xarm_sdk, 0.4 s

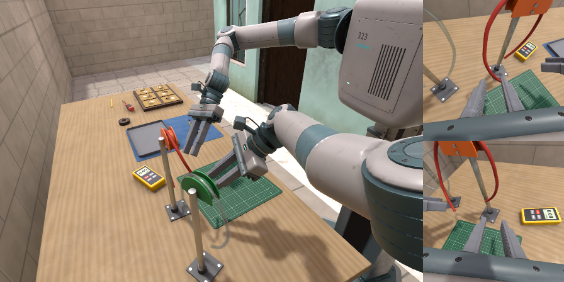R 616 -150 151, 53 51 -68, 48 -84 -26, 34. L 585 21 154, 63 -27 -73, -12 -96 25, 34. Camera 689 511 606, -18 -82 -54, -97 25 -5
right.set_servo_cartesian([615.5, -149.9, 150.8, -159.2, -43.5, 15.2])
right.set_gripper_position(228)
left.set_servo_cartesian([585.0, 20.7, 154.0, 161.2, -39.8, 5.1])
left.set_gripper_position(228)

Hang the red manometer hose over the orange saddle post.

right.set_servo_cartesian([580.4, -183.6, 187.0, -162.1, -39.2, 17.0])
left.set_servo_cartesian([543.0, 38.5, 193.4, 164.3, -35.5, 3.4])
